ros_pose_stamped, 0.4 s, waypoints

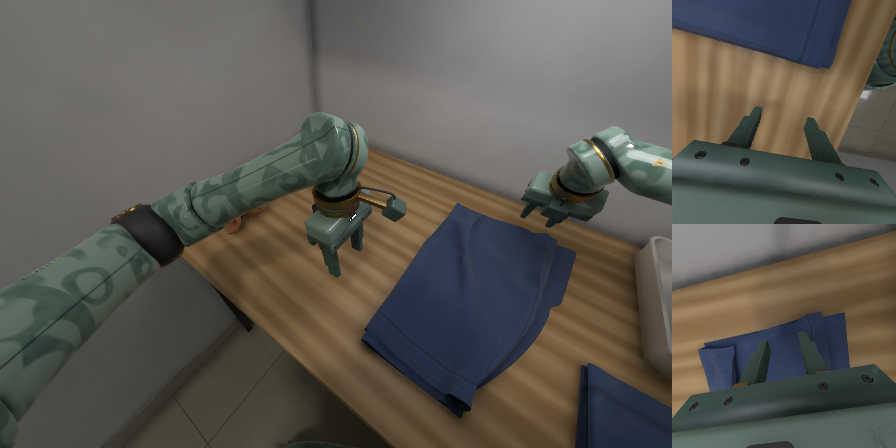R 634 -404 860, 32 -22 -92, -51 -86 3, 40. L 451 21 891, -7 -13 -99, -86 50 -1, 60. Base. Head 7 47. Camera 195 9 1259, 67 8 -74, 12 -99 0
right_pose: {position: {x: 0.6343, y: -0.4042, z: 0.8599}, orientation: {x: 0.946, y: -0.254, z: 0.188, w: 0.066}}
right_gripper: {position: 0.0399}
left_pose: {position: {x: 0.4511, y: 0.0214, z: 0.8914}, orientation: {x: 0.496, y: -0.865, z: 0.039, w: 0.062}}
left_gripper: {position: 0.0601}
base: {forward: 0.0000, left: 0.0000, turn_left: 0.000}
head: {pan: 0.120, tilt: 0.828}

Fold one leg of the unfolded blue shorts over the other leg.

right_pose: {position: {x: 0.6057, y: -0.4534, z: 0.8550}, orientation: {x: 0.947, y: -0.257, z: 0.190, w: 0.045}}
left_pose: {position: {x: 0.4512, y: 0.0216, z: 0.8913}, orientation: {x: 0.496, y: -0.865, z: 0.039, w: 0.062}}
